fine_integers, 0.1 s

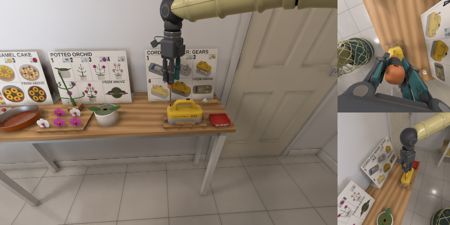R 715 93 256, 0 2 -100, 91 -41 -1, 31. Camera 136 13 514, 78 12 -61, 16 -99 0
71512,9287,25640,-26224,-17051,-125,3098

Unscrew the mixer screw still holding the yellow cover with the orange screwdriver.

71403,9443,25719,-29634,-10077,-171,2216
